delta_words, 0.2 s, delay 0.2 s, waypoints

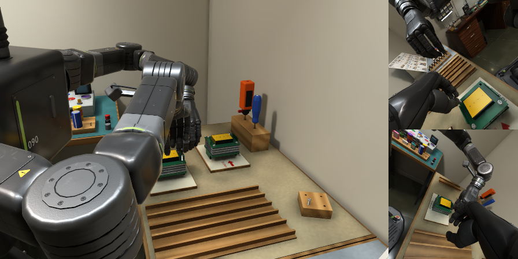R -64 338 634, 2 100 3, 1 -3 100, 20, tips 14 30 124, 21 64 125, 4 64 125, -12 65 122, -28 67 109. L -39 416 773, -1 99 -10, -11 10 99, 2, tips 15 -39 125, 21 -55 126, 4 -56 126, -12 -50 121, -28 -52 110. Base. Camera 529, 0 42 91, 100 0 0

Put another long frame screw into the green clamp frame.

R near 1 tipaway 0 open 1t500500500i500500500m500500500r500500500l500500500 L down 13 near 1 tipaway 1 close 2t500498499i500501499m500501499r500500500l500499500 B500500500
